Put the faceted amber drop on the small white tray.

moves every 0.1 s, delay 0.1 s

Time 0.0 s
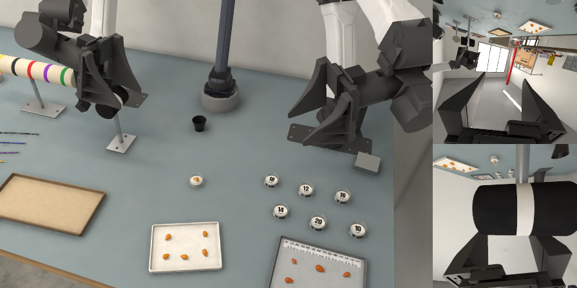C543 R457617414590521462536512592075 L536616388405526484517502401075

hold
L496501500501502499500
L490503501502505497493
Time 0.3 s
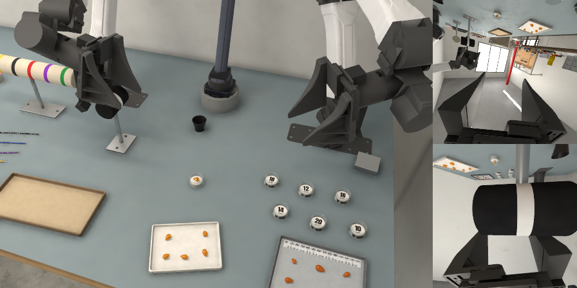C543 R457617414590521462537512592075 L536616388405526485516502401075

L479507503503510492500
L467511506503515488484
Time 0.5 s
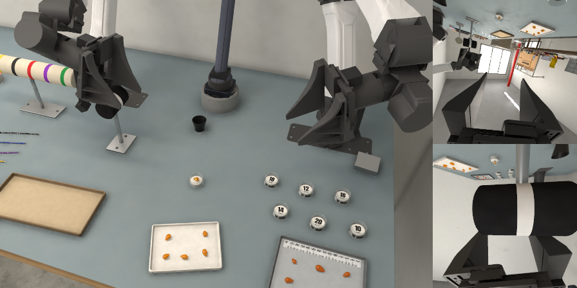C543 R457617414590521462536512592075 L534616388405529489512504401068

L457515507503518485500
L451518508503519483479
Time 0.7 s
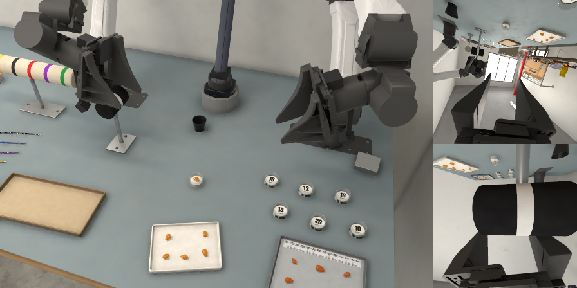C543 R457617414590521462536512592075 L527619389407538501501505400052

L449520507501519481500
L447521505498519480482
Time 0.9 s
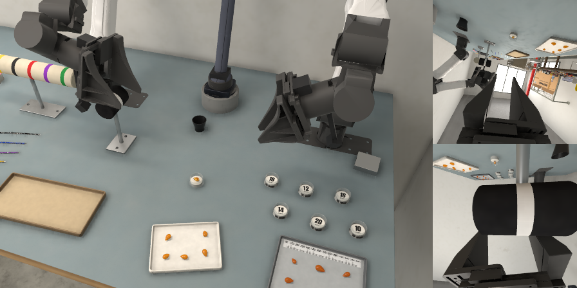C543 R457617414590521462537512592075 L518623391414548513489508401031

L448524503494518481500
L448530503491517481500
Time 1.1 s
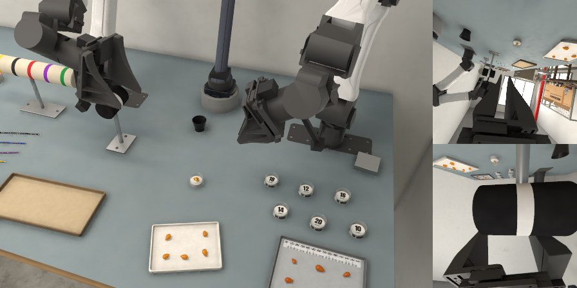C543 R457617414590521462537512592075 L508627392423559523477508403013

L453533503490514483500
L460533502489511487500
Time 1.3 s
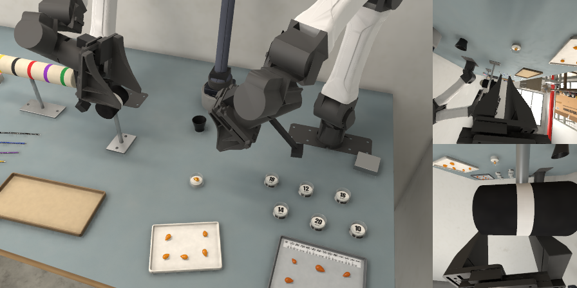C543 R457617414590521462537512592075 L499633393434570527467505406013

L471527502491508492500
L481521501494504496500
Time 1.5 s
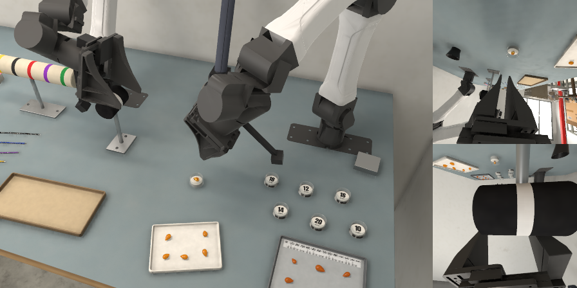C543 R457617414590521462537512592075 L491640393443578526458500409013

L491513501497501498500
hold
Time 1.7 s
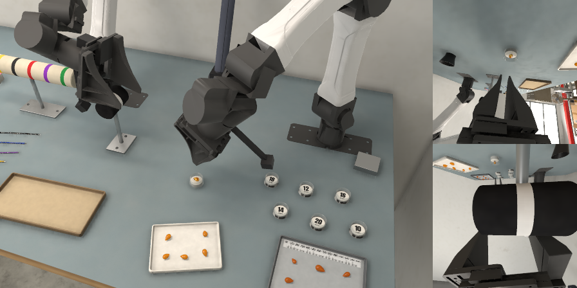C543 R457617414590521462536512592075 L489643393444579525456497410013

L499503501
hold
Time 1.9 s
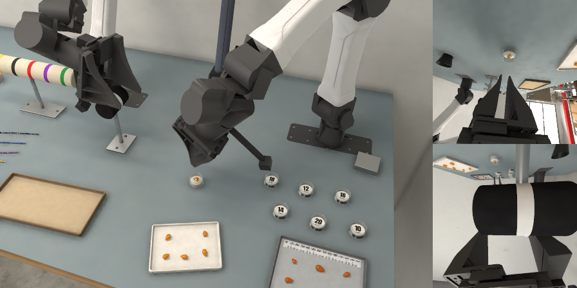C543 R457617414590521462536512592075 L489643393444579524456497410013

hold
L500504500
L500508499500500498500
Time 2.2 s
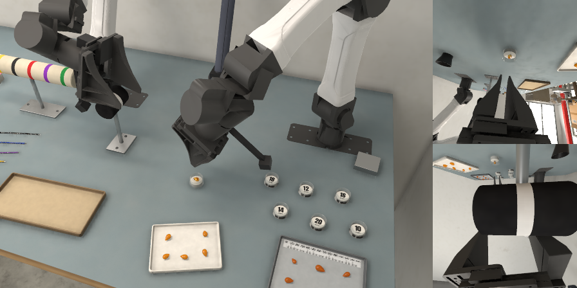C543 R457617414590521462536512592075 L489643393444579524457497410013

L499511500500501497500
L500513499499502496500
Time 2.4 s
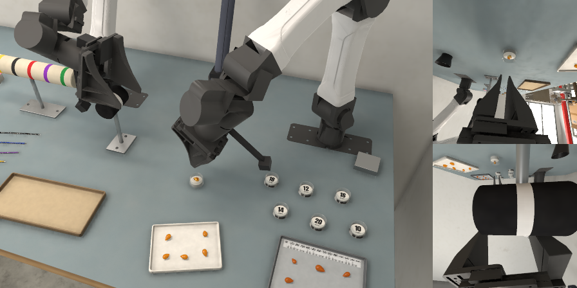C543 R457617414590521462536512592075 L489644393444579525457498410013

L499514498498502497500
L498514498498502498500
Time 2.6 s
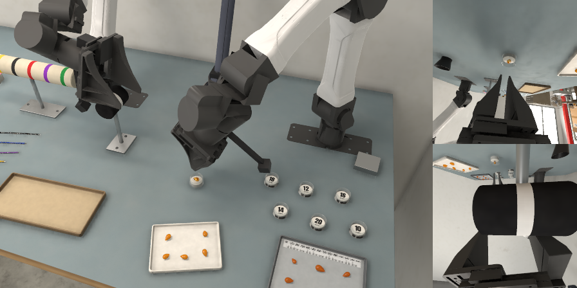C543 R457617414590521462536512592075 L489646393447581525456499410013

L498511499
L500509500
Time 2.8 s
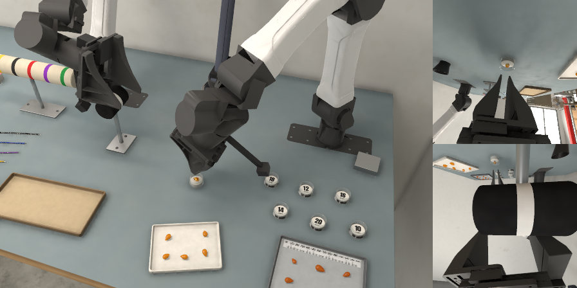C543 R457617414590521462537512592075 L488648392448582524455498411013

L501507500
L501505500
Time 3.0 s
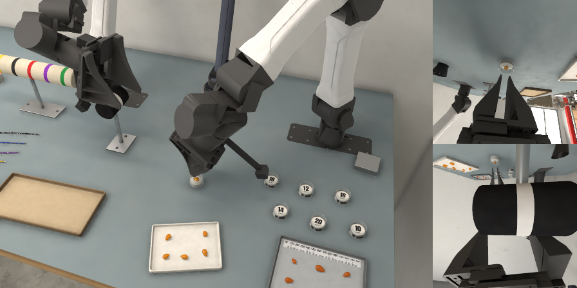C543 R457617414590521462536512592075 L488650392448582524455498411013

hold
hold
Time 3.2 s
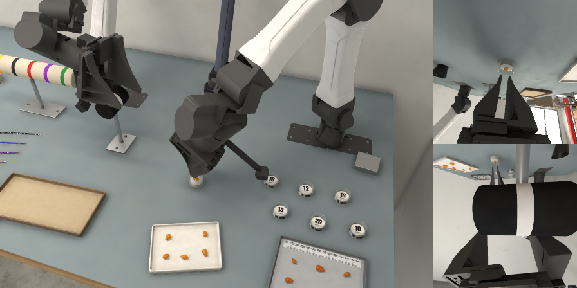C543 R457617414590521462536512592075 L488650392448582524455498411013

L501504501
L502507500
L502509499
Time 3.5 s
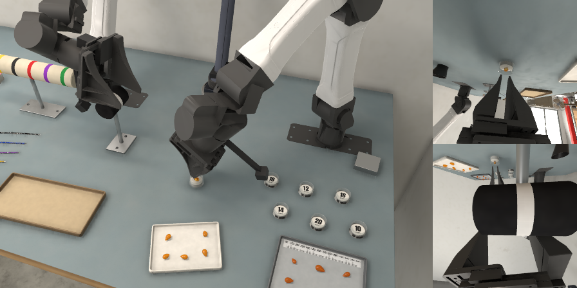C543 R457617414590521462536512592075 L488651392448582524455498411013

L501509500
L501508500
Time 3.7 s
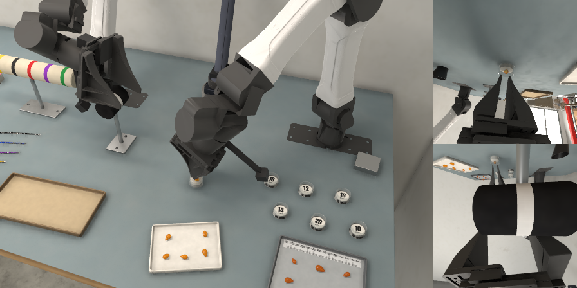C543 R457617414590521462536512592075 L489652392448582524455498411013

L501507500
hold
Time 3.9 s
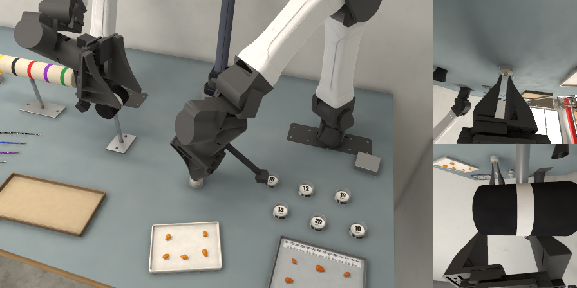C543 R457617414590521462536512592075 L489653392448582524455498411013

L500504499
hold
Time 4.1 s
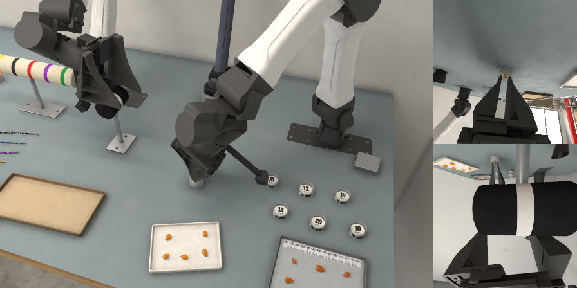C543 R457617414590521462536512592075 L489654392448582524455498411013

L501502500500500500497
hold
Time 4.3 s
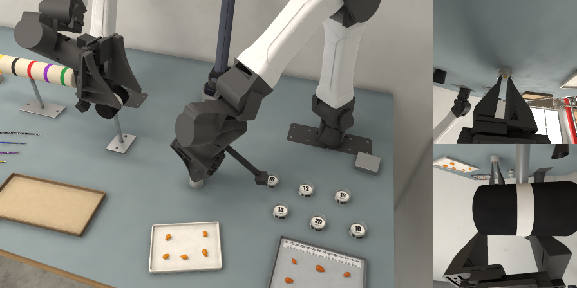C543 R457617414590521462536512592075 L488654392448582524455498411013

hold
L502502500500500499497
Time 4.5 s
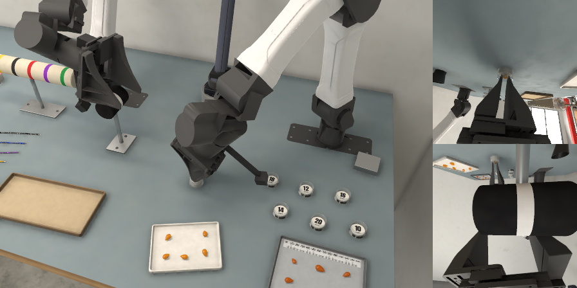C543 R457617414590521462536512592075 L488654392448582524455498411010

hold
hold
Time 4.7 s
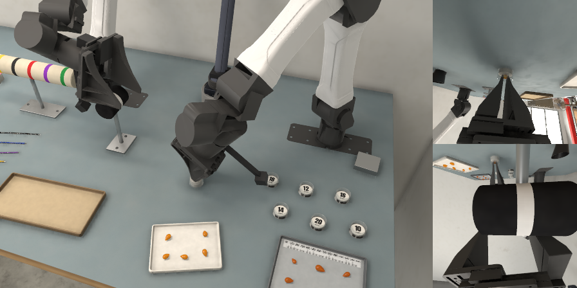C543 R457617414590521462536512592075 L488654392448582525454498411007

L502502499
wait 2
L501497499
L501490497500499500500
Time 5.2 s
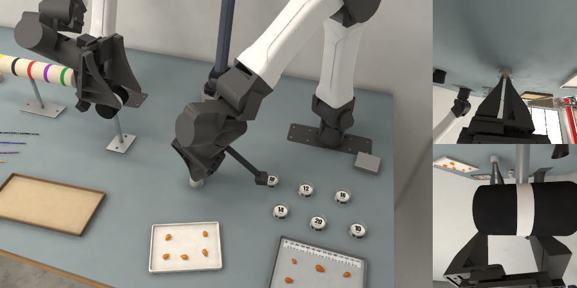C543 R457617414590521462536512592075 L488654392448582524455498411007

L499480489500495500500
L497471479500491501500
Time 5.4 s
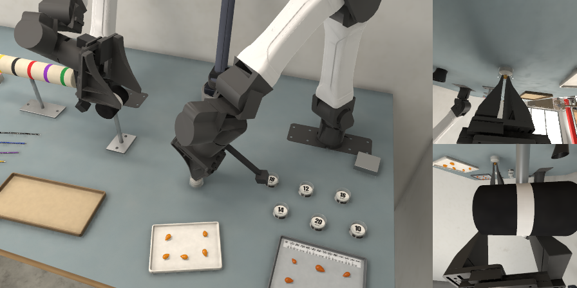C543 R457617414590521462536512592075 L489652392449582524455499411007

L495473465500488502500
L496481455500487503500
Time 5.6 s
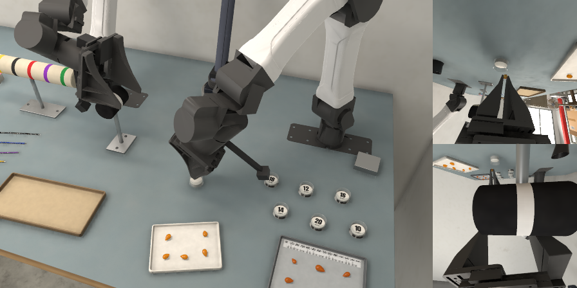C543 R457617414590521462536512592075 L488646385446582520463498407007

L496492447500488502500
L496501446500489501500
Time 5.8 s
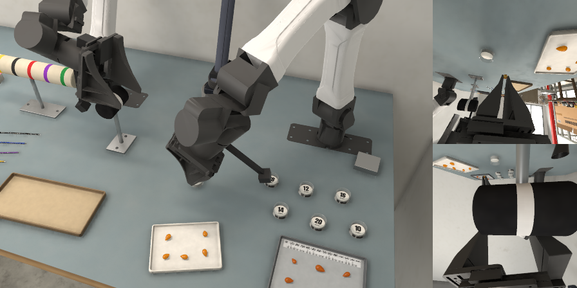C543 R457617414590521462536512592075 L487644378443581516469497405007

L496511450501491500500
L497519456501493501500
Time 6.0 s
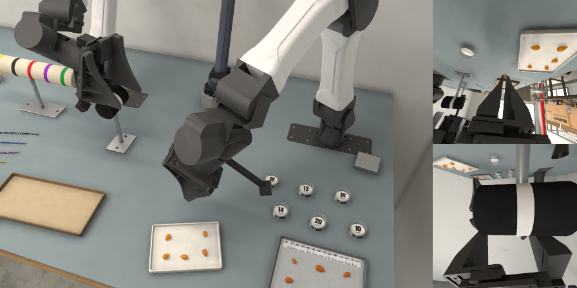C543 R457617414590521462536512592075 L486644368442581512476497403007

L498521469501496501500
L500518483
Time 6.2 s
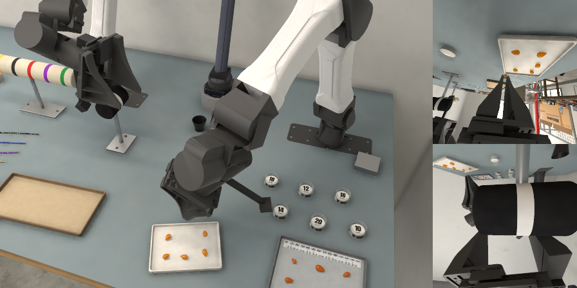C543 R457617414590521462537512592075 L486648360441580510480498402007

L499511492500499500500
hold
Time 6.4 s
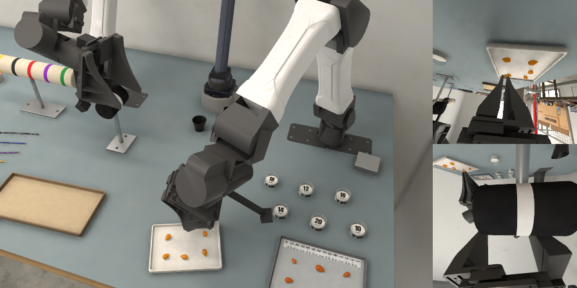C543 R457617414590521462537512592075 L486651358441580510481498402007

L500501496
hold
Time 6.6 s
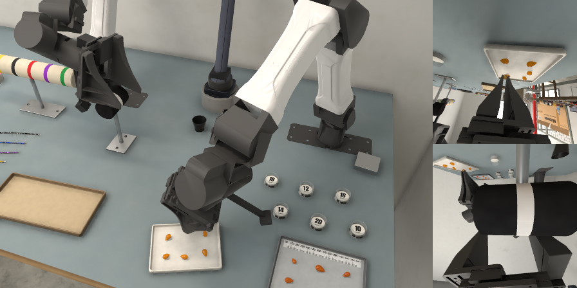C543 R457617414590521462536512592075 L486652357441580510481498402007

hold
L500504499
L500506498
L500509499499500501500
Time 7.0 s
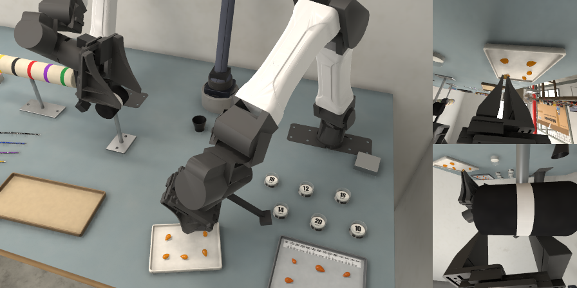C543 R457617414590521462536512592075 L486652357441580510481498402007

L501511500
L502511500
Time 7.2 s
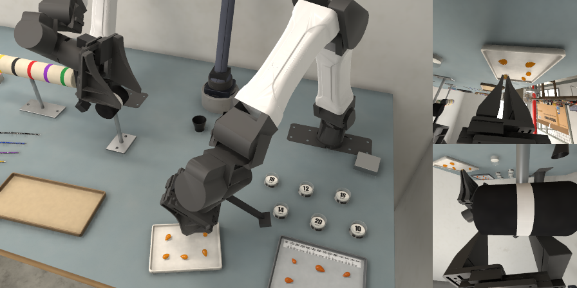C543 R457617414590521462536512592075 L485653357440580509481497402007

L501507500
L500504500
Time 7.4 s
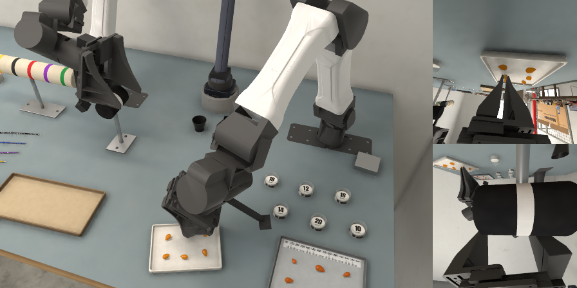C543 R457617414590521462536512592075 L485655357440580509481497402007

hold
L502503499
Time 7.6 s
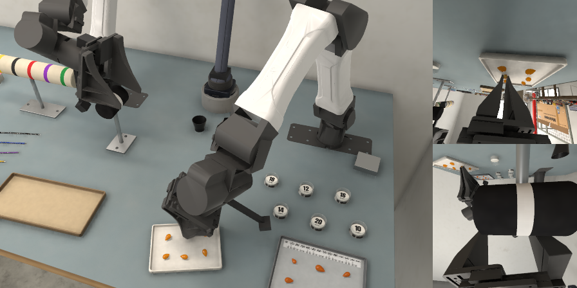C543 R457617414590521462536512592075 L485655357440580508481496402007

hold
L501503500501500500510
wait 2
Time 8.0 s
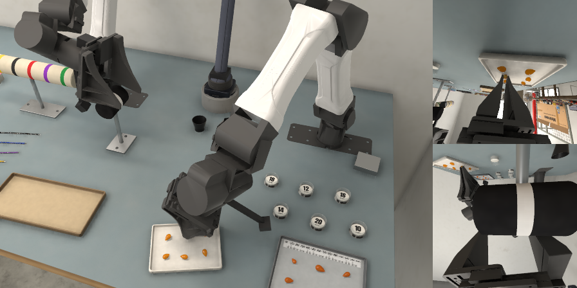C543 R457617414590521462536512592075 L485655357440580509481497402014

hold
L501502501
L501499501
L502493500
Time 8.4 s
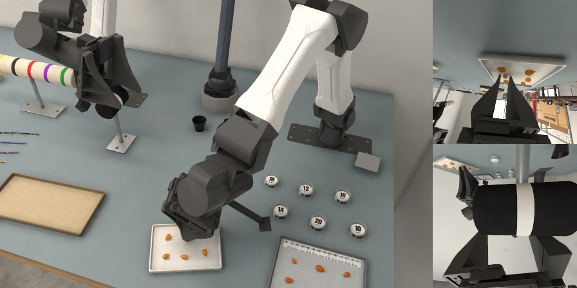C543 R457617414590521462536512592075 L485655357440580509481497402017

L505480501
L508464501
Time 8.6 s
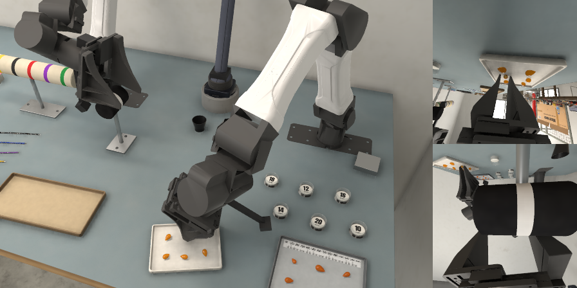C543 R457617414590521462536512592075 L486655357440580509481497402017

L514454501499500501500
L518453502
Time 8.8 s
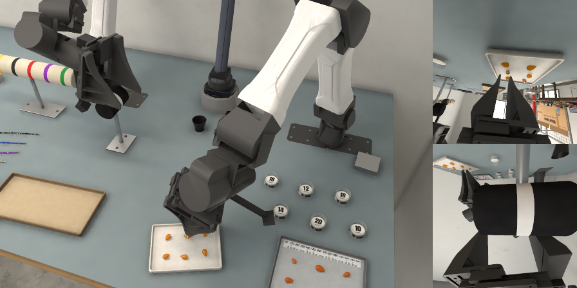C543 R457617414590521462536512592075 L488650358441580510481498402017

L519464503
L517476503
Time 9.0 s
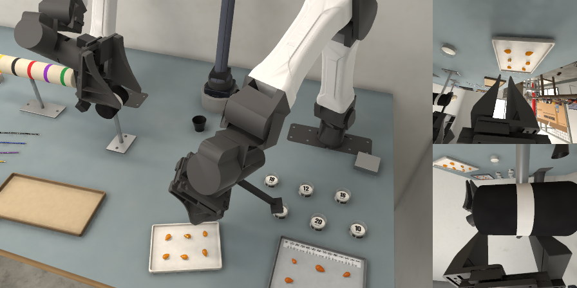C543 R457617414590521462536512592075 L492640358441580509482497402017

L511488502
hold
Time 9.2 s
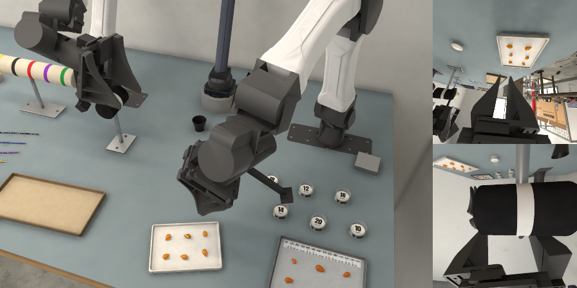C543 R457617414590521462536512592075 L495636359441580509482498402017

hold
hold
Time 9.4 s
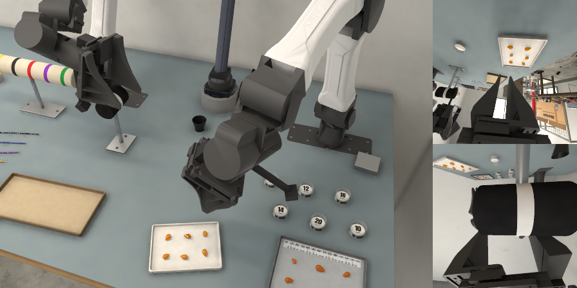C543 R457617414590521462536512592075 L495636359441580509482498402017

hold
hold
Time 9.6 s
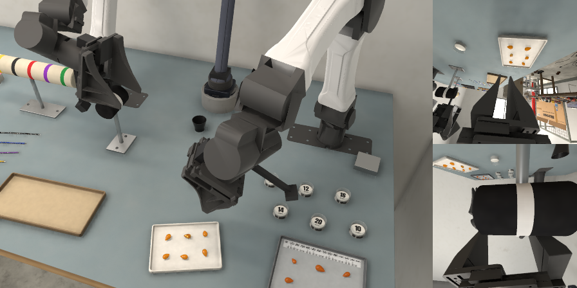C543 R457617414590521462536512592075 L495636359441580509482498402017

hold
hold
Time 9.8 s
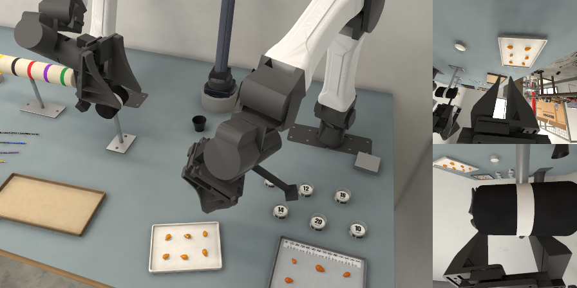C543 R457617414590521462536512592075 L495636359441580509482498402017

hold
hold
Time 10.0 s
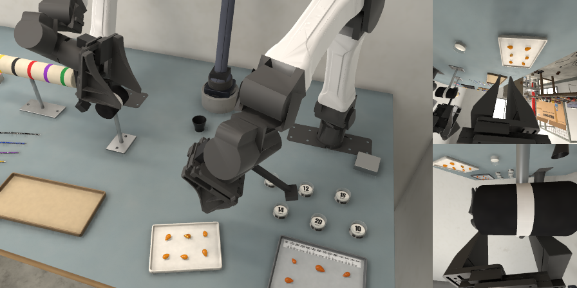C543 R457617414590521462536512592075 L495636359441580509482498402017

done
